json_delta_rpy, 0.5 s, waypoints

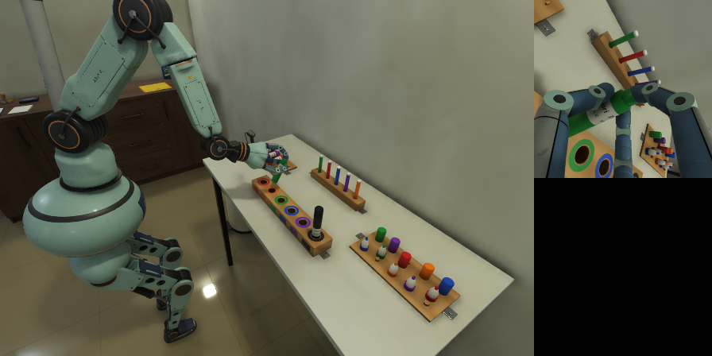R 519 -234 144, 89 -10 -45, 14 -86 48, 20, tips 0 -19 146, 12 8 145, -17 10 146. Base. Camera 103 -866 609, 40 71 -58, 87 -50 -2

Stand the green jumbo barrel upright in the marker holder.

{"arm": {"position": {"x": -41.5, "y": -51.8, "z": 1.0}, "rotation": {"roll": 0.6, "pitch": -21.8, "yaw": 4.0}, "grip": 0.03, "thumb": {"thumb_x": 0.0, "thumb_y": 10.9, "thumb_z": -4.8}, "index": {"index_x": -6.7, "index_y": -2.9, "index_z": -2.9}, "middle": {"middle_x": 12.1, "middle_y": -12.7, "middle_z": -7.9}}, "base": {"forward": 0.1, "left": -0.1, "turn_left": 0.0}}
